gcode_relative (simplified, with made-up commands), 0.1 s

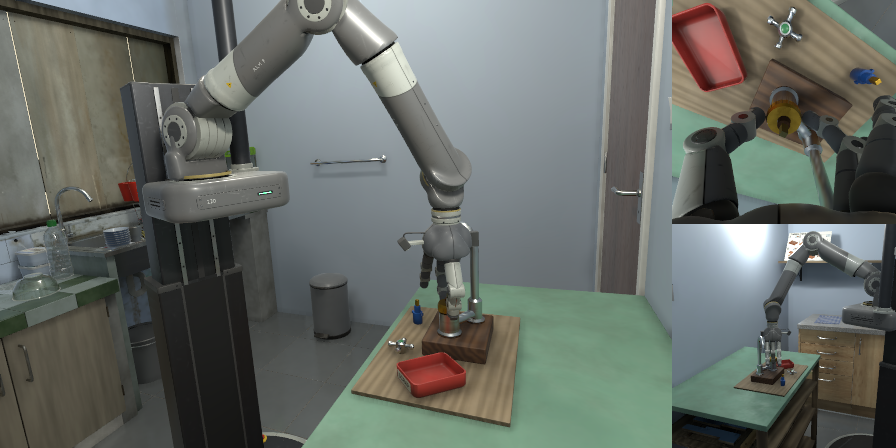R 467 338 117, 0 0 -100, -76 65 0, 49, tips 0 -37 176, 30 114 166, 0 35 178, -30 115 165. Base. Camera 980 -363 473, -77 61 -20, 63 77 -8

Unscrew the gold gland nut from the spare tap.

G91 G1 X0.3 Y-0.2 Z0.6 A0.2 B0.0 C-2.4 S49.1
M100 (thumb) 0.0 -1.3 0.1
M100 (index) 0.0 1.3 -0.9
M100 (ring) 0.0 2.9 -2.1
